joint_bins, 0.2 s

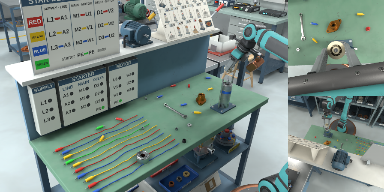R joints 14 -22 106 11 74 153, 498 -66 249, 41 9 -91, 21 -98 0, 42. Base. Camera -304 1097 811, 70 -53 -48, -60 -80 2

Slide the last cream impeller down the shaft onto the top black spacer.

131 127 135 129 123 124 84 128 128 128
